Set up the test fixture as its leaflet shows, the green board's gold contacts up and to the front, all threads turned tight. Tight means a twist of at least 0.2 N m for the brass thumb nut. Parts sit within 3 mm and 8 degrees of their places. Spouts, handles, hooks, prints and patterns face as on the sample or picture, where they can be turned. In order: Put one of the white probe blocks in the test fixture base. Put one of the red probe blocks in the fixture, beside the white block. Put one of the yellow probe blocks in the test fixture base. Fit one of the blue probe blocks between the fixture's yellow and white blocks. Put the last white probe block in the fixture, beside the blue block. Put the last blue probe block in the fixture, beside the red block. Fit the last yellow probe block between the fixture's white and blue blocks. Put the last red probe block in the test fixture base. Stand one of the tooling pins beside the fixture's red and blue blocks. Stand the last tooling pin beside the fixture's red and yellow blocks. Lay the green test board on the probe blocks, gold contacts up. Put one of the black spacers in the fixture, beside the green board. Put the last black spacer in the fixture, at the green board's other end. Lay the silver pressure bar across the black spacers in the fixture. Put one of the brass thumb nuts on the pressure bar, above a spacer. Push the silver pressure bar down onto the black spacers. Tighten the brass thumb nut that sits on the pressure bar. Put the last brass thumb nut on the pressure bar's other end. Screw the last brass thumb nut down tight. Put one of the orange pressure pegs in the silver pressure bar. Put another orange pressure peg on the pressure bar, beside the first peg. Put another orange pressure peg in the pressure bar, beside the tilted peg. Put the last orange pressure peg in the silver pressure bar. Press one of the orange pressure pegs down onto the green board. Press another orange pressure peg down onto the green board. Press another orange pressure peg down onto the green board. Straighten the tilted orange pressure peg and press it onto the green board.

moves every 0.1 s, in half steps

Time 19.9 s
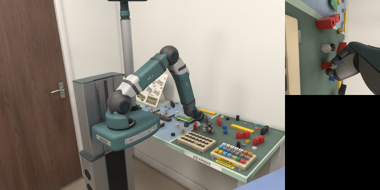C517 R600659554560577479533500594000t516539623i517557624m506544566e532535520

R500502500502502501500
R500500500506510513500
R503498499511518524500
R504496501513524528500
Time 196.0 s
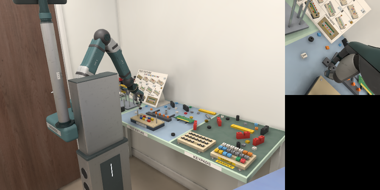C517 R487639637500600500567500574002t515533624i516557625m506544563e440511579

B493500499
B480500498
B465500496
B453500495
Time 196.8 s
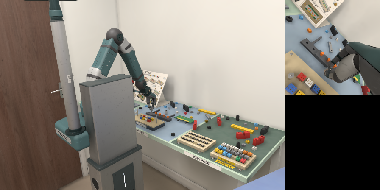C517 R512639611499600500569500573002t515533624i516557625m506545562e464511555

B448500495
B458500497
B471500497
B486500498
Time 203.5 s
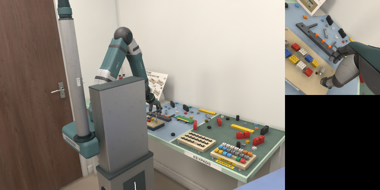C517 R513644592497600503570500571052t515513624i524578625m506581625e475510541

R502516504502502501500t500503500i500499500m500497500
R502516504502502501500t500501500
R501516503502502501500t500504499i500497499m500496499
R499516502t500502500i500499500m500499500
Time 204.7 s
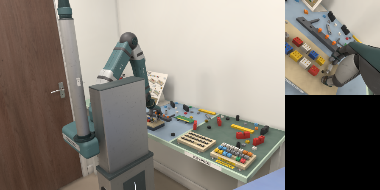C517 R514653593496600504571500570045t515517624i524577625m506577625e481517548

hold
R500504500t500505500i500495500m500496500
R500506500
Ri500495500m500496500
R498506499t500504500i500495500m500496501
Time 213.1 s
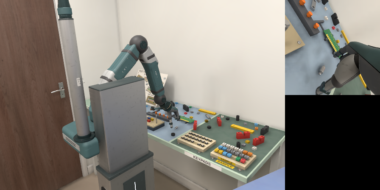C517 R547654578522597489562495578059t515497624i515598625m506543575e494521541

R503498499507512507500t500514501i500487501
R503496499512520511500t500511500i500488500
R504496498516524513500t500513500i500488500
R504496498517528514500t500512500i500489500
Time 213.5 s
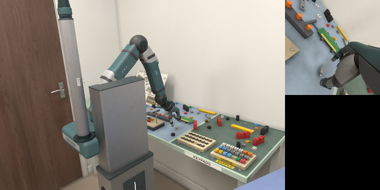C517 R547653578514599494572494569038t515510625i515585625m506543575e494521540

R504496498517528514500t500510500i500488500
R504496498517530514500t500509500i500489500
R504496498519530515500t500501500i500497500m500500499
R504496498517530514500t500501500i500496500m500501500
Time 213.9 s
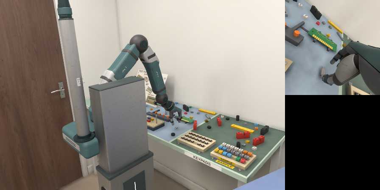C517 R548653578502600507587495549023t515520625i515573626m506543574e495521539

R504496498517530514500t500501499
R504496498517530514500t501506499i501492499m500500499
R502498497518530512500t500502500i500498500m500499500
R501500496522528507500t500505499i500495499m500500499
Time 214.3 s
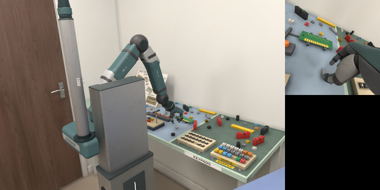C517 R548652578495598521596499528017t515524624i516568625m506543574e495520538

R499502494524528504500t499500500i499502500m500500501
R499506494526526501500t500499500
R499508494527526499500
R497508493527524499500
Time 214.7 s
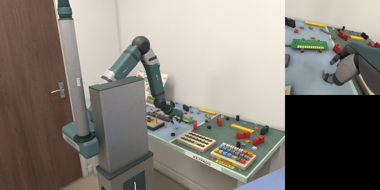C517 R548653578501592540600496508018t515524624i515570625m506543574e497522538

R497506493527524499500
R497508493529524500500
R498508496530522498500
R498508496530522498500
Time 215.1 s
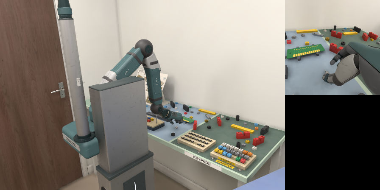C517 R548654577508583556600495492018t515523624i515570625m506543574e501527540

R498508496531520501500
R498510496529520500500
R498516496524516499500
R499524497517510499500
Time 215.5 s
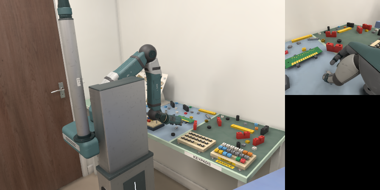C517 R548656577517568571597499477018t515523624i515570625m506543574e506534542

R499528497510506499500
R501524498
R500518500
R500516500
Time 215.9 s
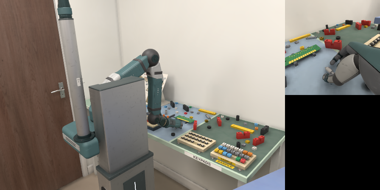C517 R548661577519566572597500475018t515523624i515570625m506543574e509540544

R500512500
hold
hold
R500504500t499504500i500496500
R502506501
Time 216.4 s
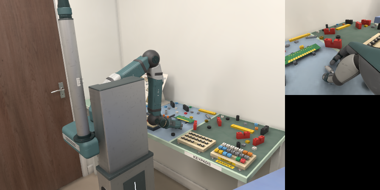C517 R548662577519566573597500475017t516524624i515569625m506543574e510541544

hold
Rt499504500i500495500
Rt499504500i500495500
Rt499505500i500495500
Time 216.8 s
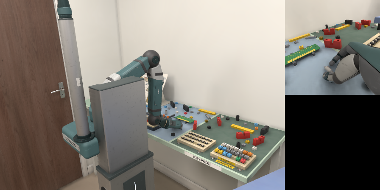C517 R548662577519566573597499475013t516527625i515567626m506543574e510542544

Rt499505500i500493500
Rt499505500
Rt499505500i501492499
Rt499505500i501490499
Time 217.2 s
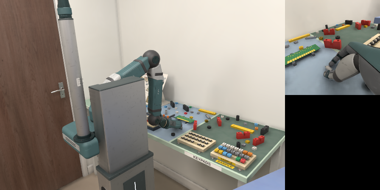C517 R548662577519566573597499475006t517532625i516563626m506543574e510542544

Rt499505500i501490499
Rt499503500i500495499
Rt499504498i500493497m500500499
Rt499508497i501489496m500500497
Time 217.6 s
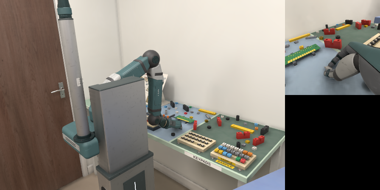C517 R548662577519566573597499475003t517534625i516561626m506543574e510542544

Rt500510496i502486495
Ri502488496m500500497
Rm500500497
Rt499508498m500500497
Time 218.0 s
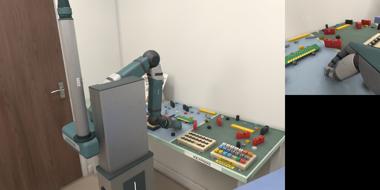C517 R548662577519566573597499475001t517535624i517559626m506544570e510542544

R498506503495498504500i501489497m500500497
R498504503484492506500t499507498i501490497m500500497
R499504504470484509500m500500497
R501504506465480510500m500500497
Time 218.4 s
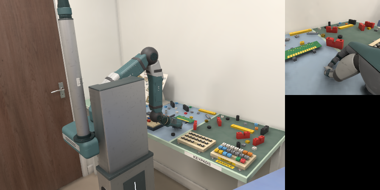C517 R548662577512576564598500482001t517535624i517559626m506544566e508537543

R501504506464478507500m500500497
R498506506468476505500
R498506506469474503500m500501498
R497506505469474503500
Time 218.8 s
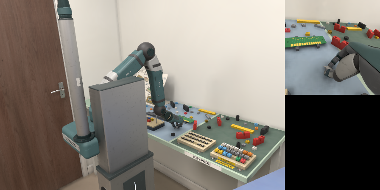C517 R549662577501589546600500499002t517534624i517558626m506544563e504531541

R497506505470474502500
R497508505474472499500
R497508505475472498500
R495508504475472498500
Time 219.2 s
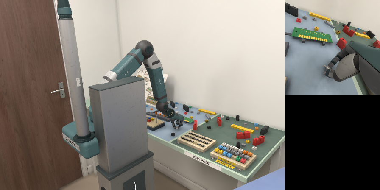C517 R549661578495596528598500519002t517534624i516558626m506545563e502528541

R495508504475470498500
R495508504476470496500
R495508504479470496500
R494510506480470494500
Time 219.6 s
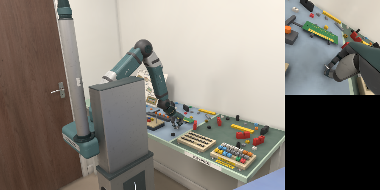C517 R549661578495599511592500539002t517534624i516558626m506545563e500527541

R494510506481470492500i501492498
R492510504481470492500
R492510504479470491500
R492510504481468489500
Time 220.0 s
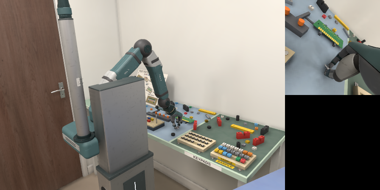C517 R549661578502600498582500558002t516534624i516558626m506545563e500527542

R492512504482468488500
R491512503483470489500
R491512503483470489500
R491512503483470486500
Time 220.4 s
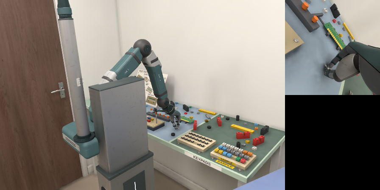C517 R549661578512599489569499572002t516534624i516558626m506545563e499527543

R489514502483470486500
R489514502484470484500
R489514502485470483500
R489514502486470481500
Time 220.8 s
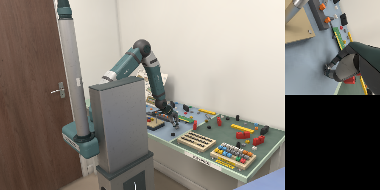C517 R549661578530594483550499586002t516535624i516558626m506545563e499527544

R490514501484472480500
R491516499486472478500
R489516498487472477500
R489516498489474473500
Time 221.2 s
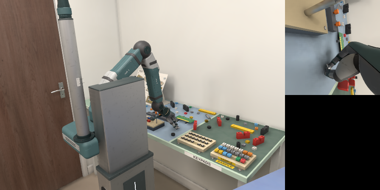C517 R548661578548586483534499594002t516535624i516559626m506545563e499529546

R489516498488474471500
R491518499489474469500
R491516499489478469500
R494514498492486483500
